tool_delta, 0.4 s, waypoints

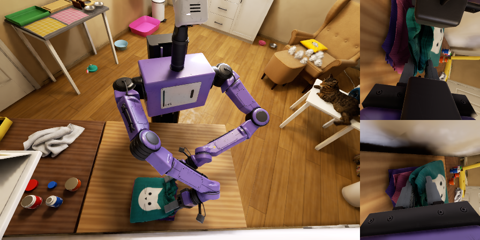R 31 821 75, -80 52 -31, -54 -84 -3, 27. L 24 818 200, -75 49 -44, -53 -84 -2, 27. Base. Camera 883, 8 82 56, 100 -10 0

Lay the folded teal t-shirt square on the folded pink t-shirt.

R501503488501500500503 L502501487502499500503 B500500500
